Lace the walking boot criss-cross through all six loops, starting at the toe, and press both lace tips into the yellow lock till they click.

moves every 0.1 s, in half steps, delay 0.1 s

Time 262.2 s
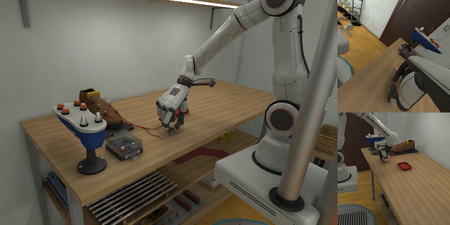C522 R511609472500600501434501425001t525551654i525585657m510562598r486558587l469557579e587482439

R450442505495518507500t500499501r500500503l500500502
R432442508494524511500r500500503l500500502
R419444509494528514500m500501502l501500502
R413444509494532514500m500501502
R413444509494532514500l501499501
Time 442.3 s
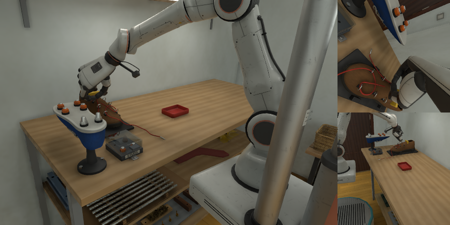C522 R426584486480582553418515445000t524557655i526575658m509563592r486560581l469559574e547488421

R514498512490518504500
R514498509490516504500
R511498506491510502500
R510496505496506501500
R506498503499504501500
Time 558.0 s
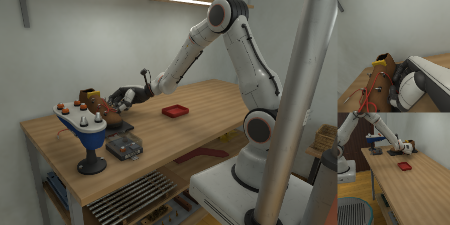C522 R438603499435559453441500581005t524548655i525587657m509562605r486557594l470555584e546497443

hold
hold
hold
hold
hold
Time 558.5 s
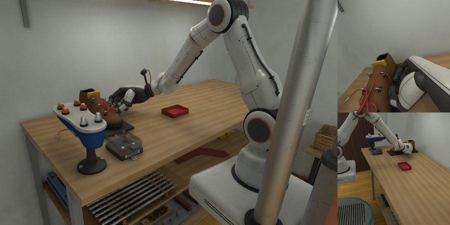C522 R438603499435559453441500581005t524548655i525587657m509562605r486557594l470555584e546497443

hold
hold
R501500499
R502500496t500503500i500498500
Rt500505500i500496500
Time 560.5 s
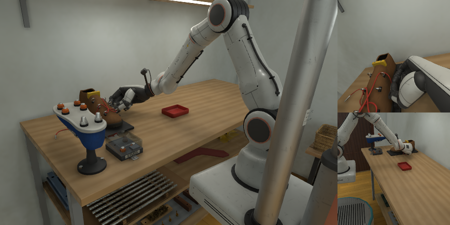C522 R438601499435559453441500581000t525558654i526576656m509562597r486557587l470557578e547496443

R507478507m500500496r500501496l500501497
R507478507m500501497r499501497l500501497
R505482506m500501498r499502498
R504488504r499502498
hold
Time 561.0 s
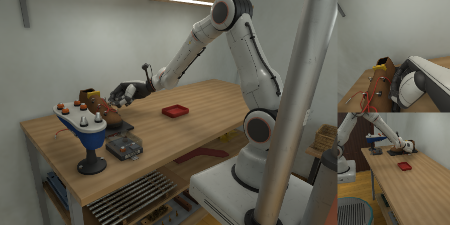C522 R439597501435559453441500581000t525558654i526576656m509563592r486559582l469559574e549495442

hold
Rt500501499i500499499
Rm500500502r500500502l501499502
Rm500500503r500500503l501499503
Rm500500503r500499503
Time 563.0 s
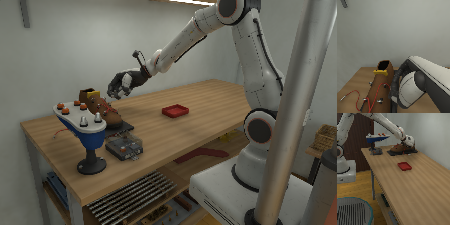C522 R438589503446574460441501581000t524558654i526576656m509562596r486559586l470557578e551491434

hold
hold
hold
hold
hold
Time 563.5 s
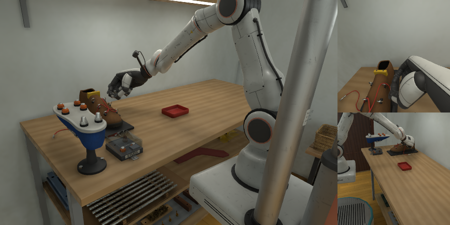C522 R438589503446574460441501581000t524558654i526576656m509562596r486559586l470557578e551491434

hold
hold
hold
hold
hold
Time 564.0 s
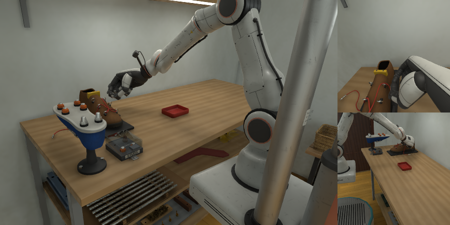C522 R438589503446574460441501581000t524558654i526576656m509562596r486559586l470557578e551491434

hold
hold
hold
R503502500498500504500
R506506500495500510500t501500500i500499500m500500502r500500501l500500501
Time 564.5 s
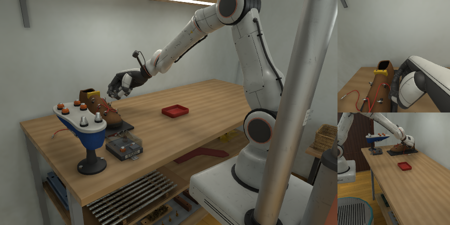C522 R438589503445574460441501581000t524558654i526576656m509562596r486559586l470557578e551491435

R507512502489502515500t500495500i499504500m500499504r500500503l500499502
R507516502485502522500t500491501i499508500m500498506r500499507l500499506
R508520503482502527500t500491500i499508500m499498505l501499506
R508522503480504529500t500495500m499500503l501500502
R508522503482504527500t500498500m500501502l501500501
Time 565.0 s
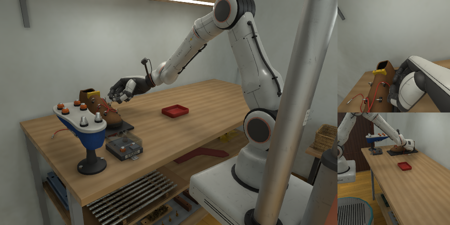C522 R439594503432555452443500582003t524548654i525585656m509560603r486558593l470556584e549495442

R503522500485502525500m500501502l500500501
R497524497489502515500m500501502
R492524494494502508500
R491520490
R488516489
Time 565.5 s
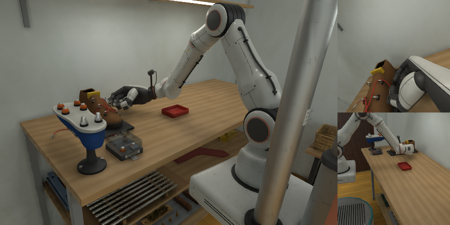C522 R437599502425542449444500583004t524548654i525586657m509562605r486558593l470555585e545501449

R489510491499500501500
R492506491
R495502494
R496500496
R500500497
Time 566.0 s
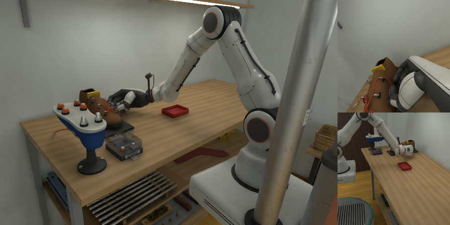C522 R435601500425541449444500583004t524548654i525586657m509562605r486558593l470556585e544502449

hold
hold
hold
hold
hold
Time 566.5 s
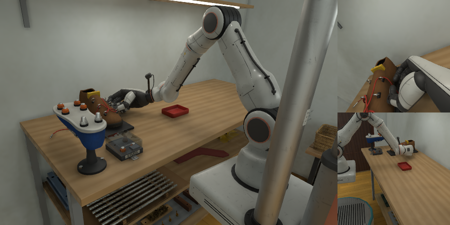C522 R435601500425541449444500583004t524548654i525586657m509562605r486558593l470556585e544502449

hold
Rt500499501
hold
hold
hold
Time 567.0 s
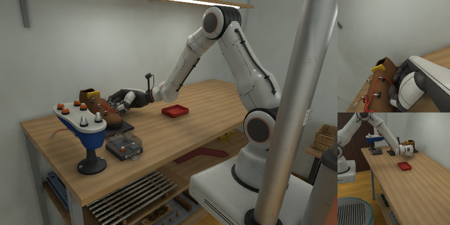C522 R435601500425541449444500583004t525548655i525586657m509562605r486558593l470556585e544502449

hold
R502498496t500502500i500497500
Rt500505500i501495500
hold
Rt500504500i500495500
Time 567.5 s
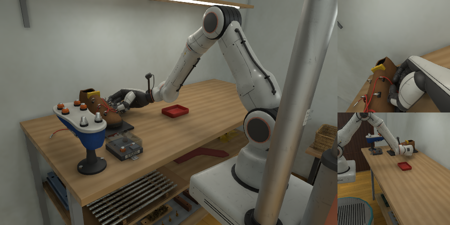C522 R435601500425541449444500583000t524552655i526581657m509562605r486558593l470556585e544502449

Rt500503500i500495500
Rt500503500i500495500
Rt500504500i501495500
Rt500504500i501496500
Rt500504500i501495499
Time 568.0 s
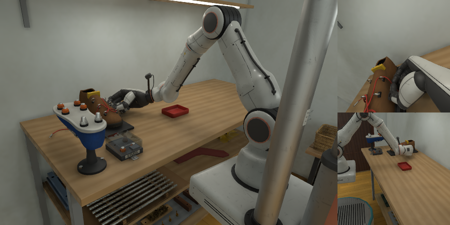C522 R435601500425541449444500583000t524557655i527575657m509562605r486558593l470556585e544502449

Rt500505499i500495498
Rt500505499
R503496500t500502498i500497498
R507494502t501504497i501495497m500500497r500500497l501500497
R510490505501500499500t501505497m500499495r500500496l501501496
R511484506503500497500i501495497r500500496
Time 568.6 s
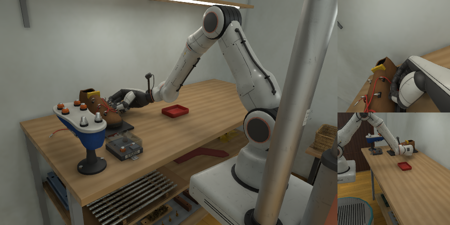C522 R435601500425542449444500583000t524558655i526575658m509562603r486558592l470556583e544501449

R510476508506500492500m500500495r500500496l501501496
R507472507509500486500m500500495r500500496
R504470504512500481500m500500496r500501496l500501497
R501468504515500478500m500500496r499501496l500501497
R501474504514500482500m500501496l500501497
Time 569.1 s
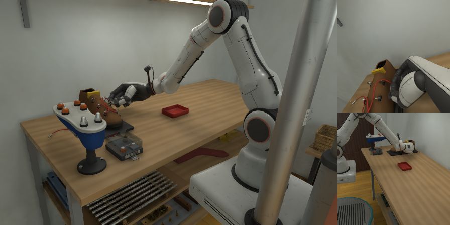C522 R437595502430554453444500583000t524558655i526575658m509561596r486558585l470557577e548495442

R501482504509500486500r499501497l500501497
R501490501m500502498r500502498
hold
hold
hold
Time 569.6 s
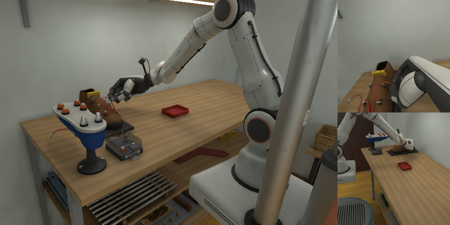C522 R437593503435562456444500583000t524558655i526575658m509563592r486560582l469559574e550493439

hold
hold
hold
hold
hold
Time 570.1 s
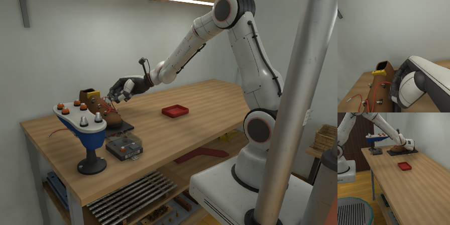C522 R437593503435562456444500583000t524558655i526575658m509564592r486560582l469559574e549493439

hold
hold
hold
hold
hold
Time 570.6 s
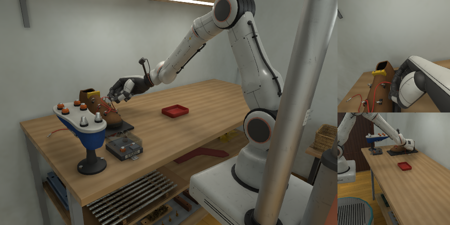C522 R437593503435562456444500583000t524558655i526575658m509564592r486560582l469559574e549493439

hold
hold
hold
hold
R501492499504500496500
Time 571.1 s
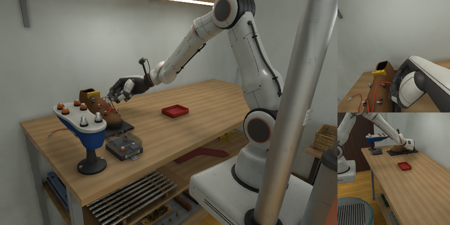C522 R437593503435562456444500583000t524558655i526575658m509564592r486560582l469559574e549493439

R501484499508500490500
R502474496512500481500
R500468494515500475500
R500462494520500474500
R500462497520498474500
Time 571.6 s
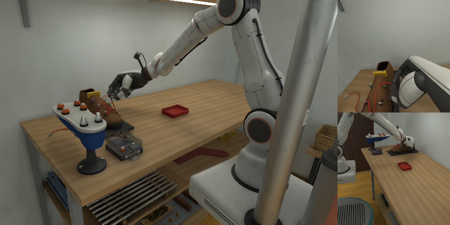C522 R438588503445575463444500583000t524558655i526575658m509564592r486560582l469559574e552489431

R502464496517500474500
R503466494515500475500
R503468492517500477500
R506468492517502477500
R506468489514502477500
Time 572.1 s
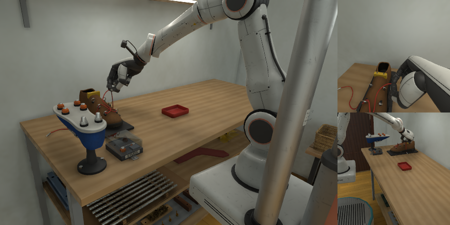C522 R439580503464590476445500583000t524558655i526575658m509564592r486560582l469559574e554486424

R509468489514502477500
R512468486517502474500
R516464482518502473500
R524466476517504474500
R533470470512504478500
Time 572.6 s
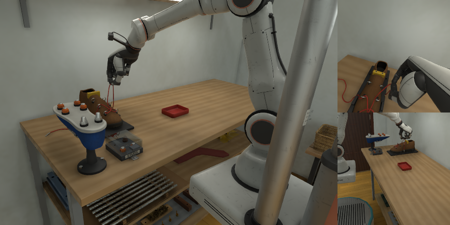C522 R443571500484598491447499585000t524558655i526575658m509564592r486560582l469559574e556484418

R541474465509504481500
R549480461506506483500
R550484457505506487500
R550488457503504489500
R549494456502506490500
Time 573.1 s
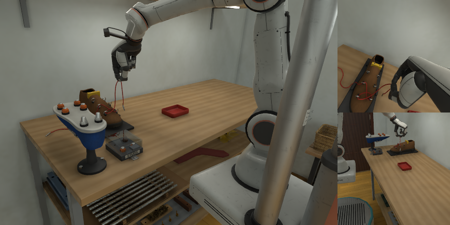C522 R454565491497600500451498587000t524558655i526575658m509564592r486560582l469559574e565481409

R546502456499506493500
R548506454499506496500
R548506454497508497500
R545508457497508497500
R539510459497506497500
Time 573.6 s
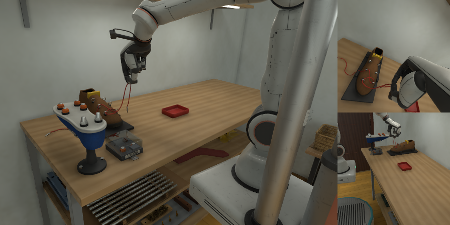C522 R466565479500600502457498590000t524558655i526575658m509564592r486560582l469559574e577480402

R534512463497504497500
R531512466497504497500
R528514469
R527514470497502500500
R524514473497504500500
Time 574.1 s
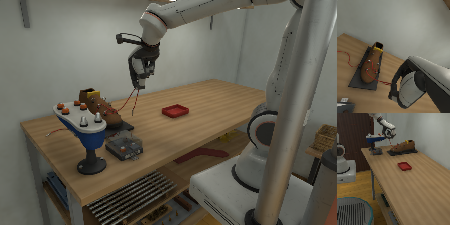C522 R475568470500600502461499592000t524558655i526575658m509564592r486560582l469559574e585480398

R521510476
R516508482
R512504489
hold
R501500499
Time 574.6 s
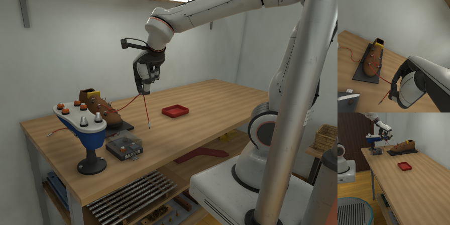C522 R479571465500600501462499593000t524558655i526575658m509564592r486560582l469559574e589481397

hold
hold
hold
hold
hold
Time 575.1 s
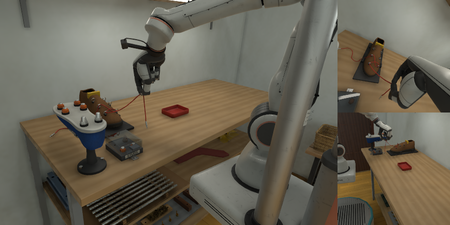C522 R479571464501600500462500593000t524558655i526575658m509564592r486560582l469559574e589481397

R501500501
hold
hold
hold
hold
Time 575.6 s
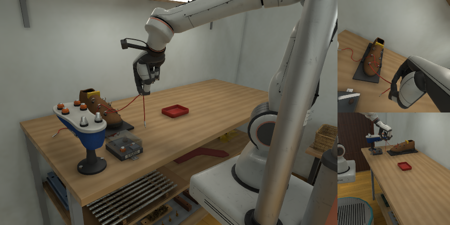C522 R479571465501600500462500592000t524558655i526575658m509564592r486560582l469559574e589481397

hold
hold
hold
hold
hold
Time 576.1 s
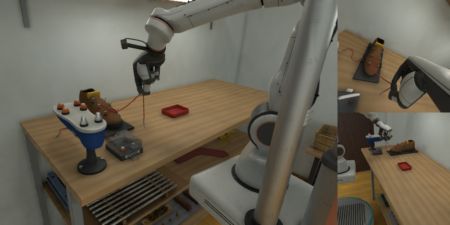C522 R479571465501600500462500592000t524558655i526575658m509564592r486560582l469559574e589481397

hold
hold
hold
hold
hold
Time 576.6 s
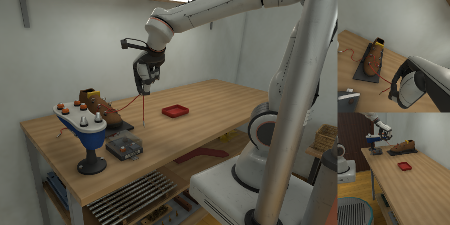C522 R479571465501600500462500592000t524558655i526575658m509564592r486560582l469559574e589481397

hold
hold
hold
R503504500500502500500
R507510499
